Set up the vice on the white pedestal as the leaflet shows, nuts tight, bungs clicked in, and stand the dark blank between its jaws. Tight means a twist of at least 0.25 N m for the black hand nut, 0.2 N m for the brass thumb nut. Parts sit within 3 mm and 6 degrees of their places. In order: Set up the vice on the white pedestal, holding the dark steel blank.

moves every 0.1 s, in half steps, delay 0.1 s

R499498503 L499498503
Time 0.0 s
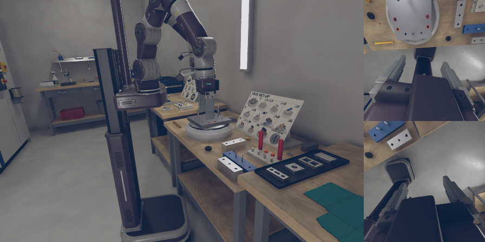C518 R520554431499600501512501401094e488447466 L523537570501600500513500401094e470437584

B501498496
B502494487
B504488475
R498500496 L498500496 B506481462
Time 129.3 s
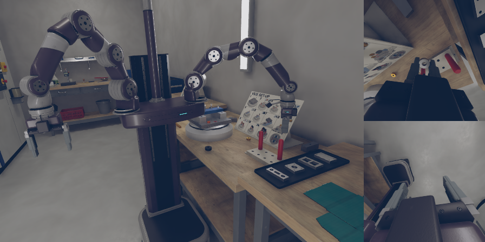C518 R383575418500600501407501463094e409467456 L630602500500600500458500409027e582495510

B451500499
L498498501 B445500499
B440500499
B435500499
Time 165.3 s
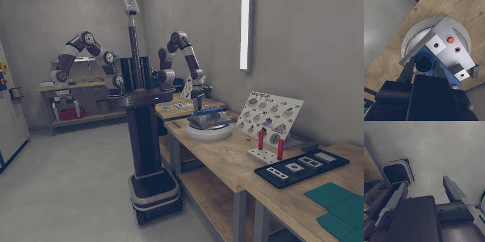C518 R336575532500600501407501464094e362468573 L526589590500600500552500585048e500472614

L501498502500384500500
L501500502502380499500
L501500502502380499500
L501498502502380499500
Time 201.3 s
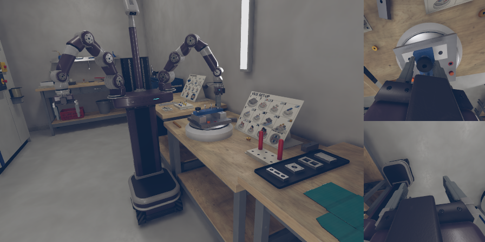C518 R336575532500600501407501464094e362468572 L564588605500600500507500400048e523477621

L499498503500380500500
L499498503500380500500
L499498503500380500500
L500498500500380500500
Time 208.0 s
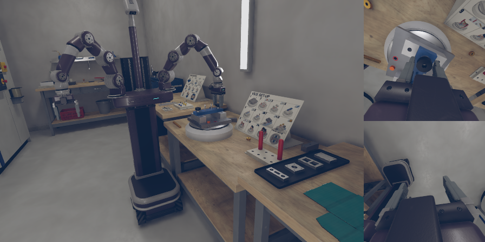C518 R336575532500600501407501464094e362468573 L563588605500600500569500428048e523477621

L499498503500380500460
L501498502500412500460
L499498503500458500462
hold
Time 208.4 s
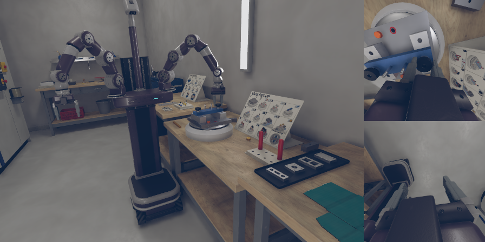C518 R336575532500600501407501464094e362468573 L563588605500600500600500501038e523477621

hold
L499498503500532500500
L499498503500580500500
L499498503500612500500
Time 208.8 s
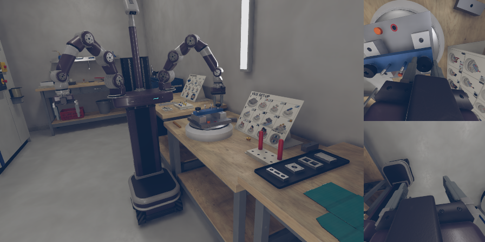C518 R336575532500600501407501464094e362468573 L563588605500600500600500497038e523477621

L499498503500620500500
L499498503500620500500
L499498503498620501500
L499498503498620501500
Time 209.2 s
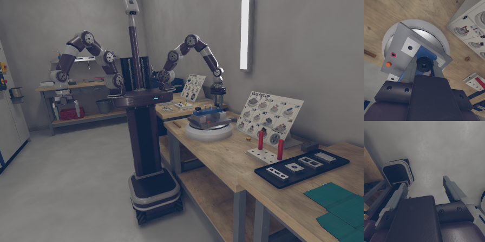C518 R336575532500600501407501464094e362468573 L564588605500600500563500422038e523477621

L499498503498622501500
L499498503498620501500
L499498503498620501500
L497498503498620501500
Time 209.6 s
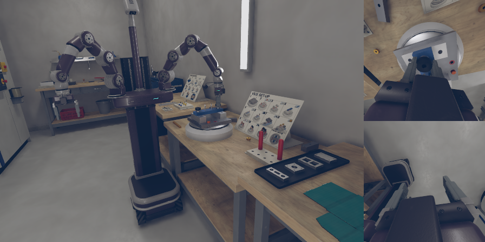C518 R336575532500600501407501464094e362468573 L564588605500600500478500402038e523477621

L497498503498620501500
Re500502500 L497498503498620501500e506496500
L497498503498622501500
L499498503499620503500
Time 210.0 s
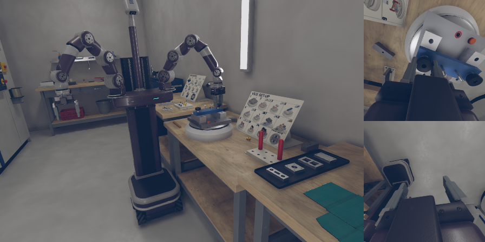C518 R336575532500600501407501464094e362468573 L564588605501600500410501456038e523477620

L500498504499622503500
L500498504499622503500
L500498504501620502500
L500498504500620500500
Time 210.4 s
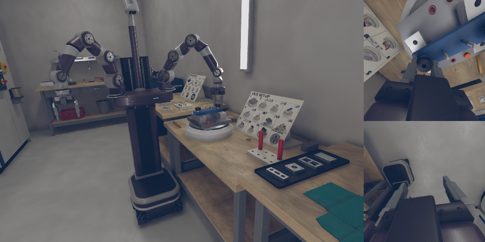C518 R336575532500600501407501464094e362468573 L563588605500600500410501544038e523477621

L500498504500620500500
L500498504500620500500
L500498504500620500500
L500498504500590500500
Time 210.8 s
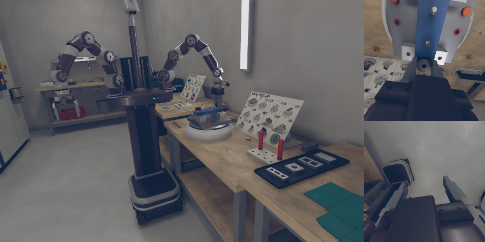C518 R336575532500600501407501464094e362468573 L563588605500600500477500597038e523477621

L501498502500542500500
hold
hold
L501498502500500500510
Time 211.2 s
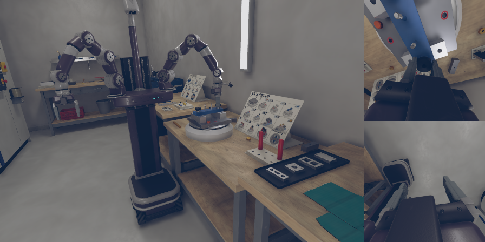C518 R336575532500600501407501464094e362468573 L563589605500600500518500598038e523477621

hold
hold
L499498503500468500500
L499498503500420500500
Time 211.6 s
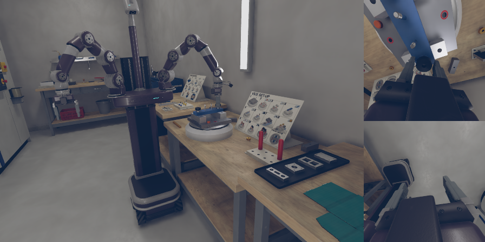C518 R336575532500600501407501464094e362468573 L564588605500600500518500598048e523477621

L499498503500388500500
L498498501500380500500
L498500501501380502500
L498500501501380502500
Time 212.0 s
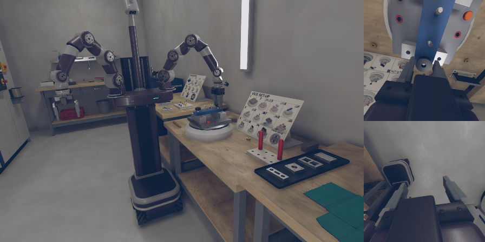C518 R336575532500600501407501464094e362468573 L563588605500600500449501586048e523477621

L501498502502378499500
L501498502502378499500
L499500503500380500500
L499500503500380500500
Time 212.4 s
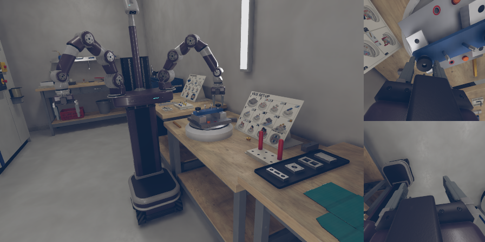C518 R336575532500600501407501464094e362468573 L564588605500600500401500513048e523477621

L498498501500380500500
L498498501500380500500
L498498501501380502500
L501498502500380500500
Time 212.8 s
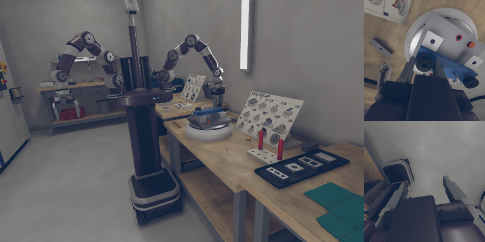C518 R336575532500600501407501464094e362468573 L563589605500600500428500430048e523477621

L501498502500380500500
L499498503500380500500
L498498501500380500500
L498498501500380500500
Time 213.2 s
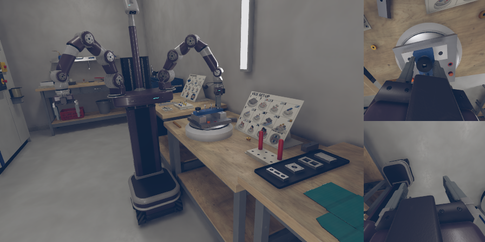C518 R336575532500600501407501464094e362468573 L564588605500600500509500400048e523477621

L498498501500378500500
L499500503500378500500
L501500502500380500500
L501498502502380499460
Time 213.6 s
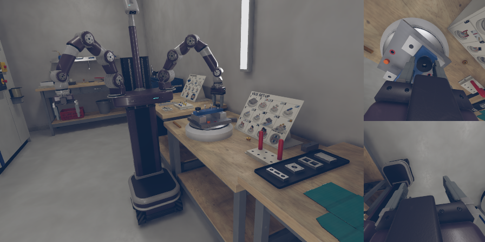C518 R336575532500600501407501464094e362468573 L563588605500600500584500446048e523477621

L498498501502410499460
L498498501500458500460
L500498500500492500490
L500498500500500500490
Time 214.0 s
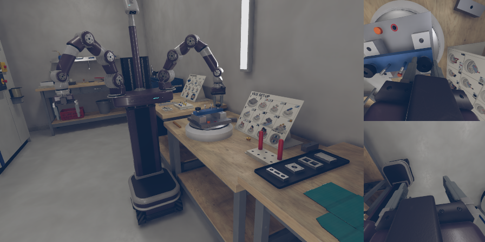C518 R336575532500600501407501464094e362468573 L563588605500600500600500505038e523477621

L500498500498532501490
L500498500498580501500
L498498501498610501500
L498498501498620501500
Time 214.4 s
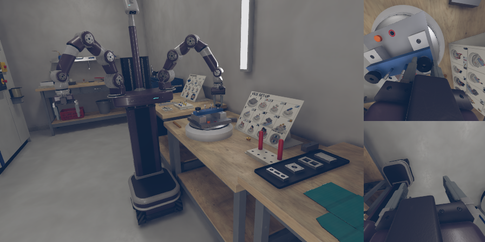C518 R336575532500600501407501464094e362468573 L564588605500600500598500479038e523477621

L498498501498620501500
L498498501498620501500
L498498501498620501500
L496498502498620501500
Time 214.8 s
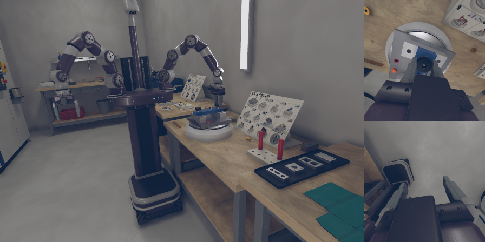C518 R336575532500600501407501464094e362468573 L564589605500600500544500410038e523477621

L496498502498620501500
L497498503498622501500
L497498503499620503500
L497498503499620503500
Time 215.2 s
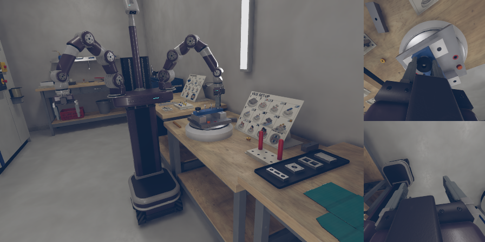C518 R336575532500600501407501464094e362468573 L564589605501600500457501410038e523477621

L497498503499620503500
L497498503499622503500
L498498505499622503500
L498498505499620503500
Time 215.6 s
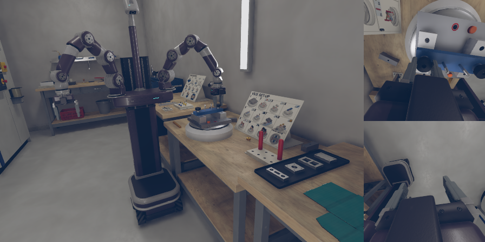C518 R336575532500600501407501464094e362468573 L564589605501600500403501477038e522477621

L500498504499620503500
L500498504501620502500
L500498504500620500500
L500498504500620500500
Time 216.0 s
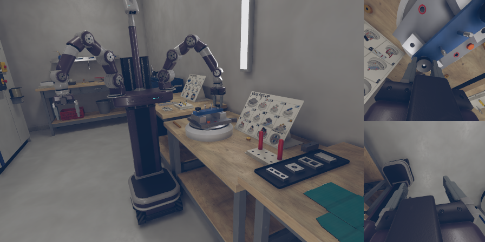C518 R336575532500600501407501464094e362468573 L563589605500600499422500562038e523478621

L502498504500622500500
L502498504500622500500
L502498504500588500500
L502498504500540500500
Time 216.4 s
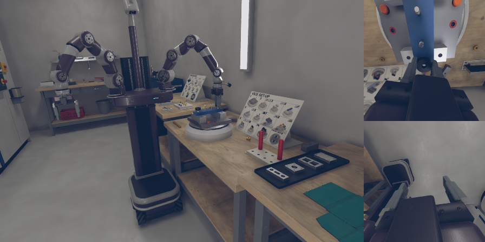C518 R336575532500600501407501464094e362468573 L563589605500600500500500600038e523478621

hold
hold
L501498502500500500510
hold
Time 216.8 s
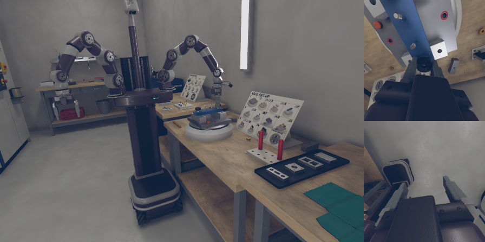C518 R336575532500600501407501464094e362468573 L563589605500600500518500598038e523478621

hold
hold
L499498503500498500500
L499498503500468500500
